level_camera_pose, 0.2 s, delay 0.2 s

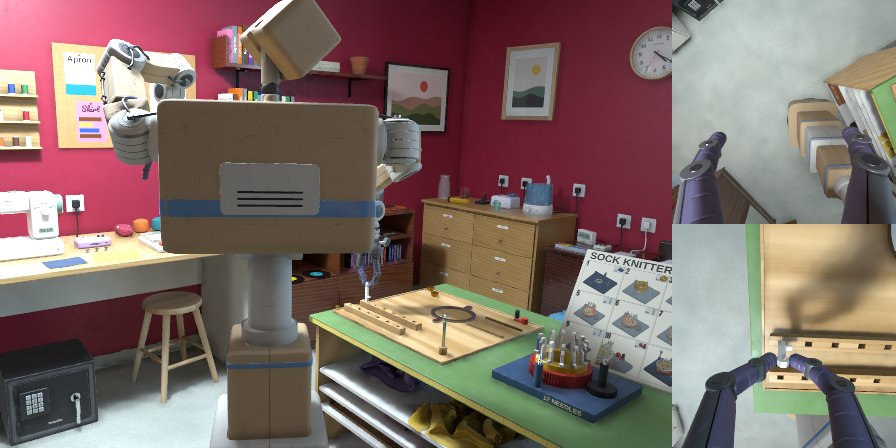R 115 511 1692, 0 100 0, 60 0 -80, 12, tips 0 -16 146, 0 13 147. L -470 174 1598, 0 100 0, 99 0 12, 126, tips 0 75 146, 0 -74 147. Base. Camera 1380, 0 19 98, 100 -2 0
R529628673500600500560500420012t500500500i500500500 L382544649500600500599500512126t500500500i500500500 B500500500

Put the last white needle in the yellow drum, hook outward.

R529622673500600500559500419000t500510497i500487495
